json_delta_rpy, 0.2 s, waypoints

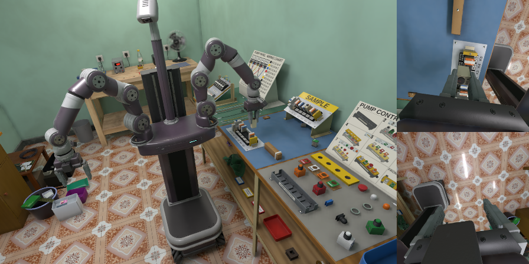R 240 -497 140, 0 0 -100, 0 -100 0, 94. L 131 440 147, 1 1 -100, -5 -100 -1, 27. Base. Camera 1147 -147 776, -84 21 -51, 30 95 -10

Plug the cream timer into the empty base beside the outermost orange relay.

{"right": {"position": {"x": 0.1, "y": 0.6, "z": 0.0}}, "left": {"position": {"x": -15.2, "y": -17.3, "z": -28.2}, "rotation": {"roll": -0.5, "pitch": 0.4, "yaw": 2.5}, "grip": 0.00}, "base": {"forward": 0.2, "left": -0.1, "turn_left": 0.0}}
